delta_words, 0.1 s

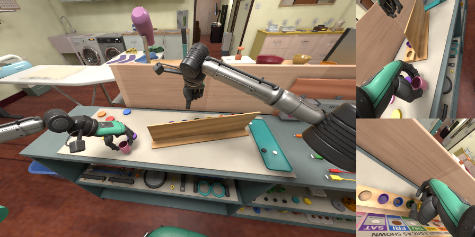R 35 299 404, -2 100 -8, 15 8 98, 11, tips 18 29 107, 17 65 108, 7 44 74, -10 40 65, -22 39 59. L -238 403 285, -1 100 1, -78 0 -63, 32, tips 15 -22 124, 24 -69 125, 7 -69 125, -10 -41 63, -21 -39 57. Base. Head 12 34. Camera 465, -2 68 73, 100 3 0

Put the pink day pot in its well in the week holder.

R right 39 up 30 near 18 ccw 2 open 1t500500500i500500500m500500500r500500501l501501499 L right 36 up 10 away 30 ccw 5 close 15t501492499i499504499m500505499r500500498l500500498 B500500500
